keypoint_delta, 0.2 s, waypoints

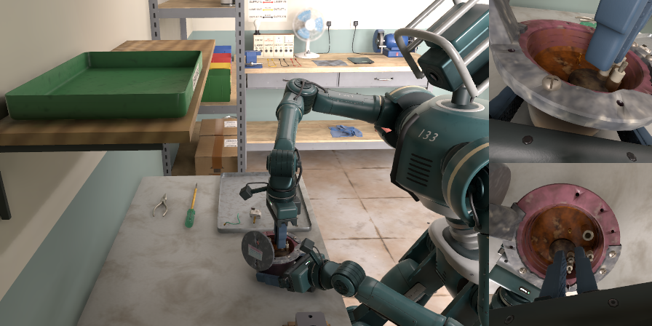R 83 609 936, 0 100 0, -19 0 98, 13. L 71 679 926, -73 29 61, 64 -2 77, 99. Base. Camera 703, 0 39 92, 100 1 0

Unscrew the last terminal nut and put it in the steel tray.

R500500501487500500514500500 L500499500494501492506500507
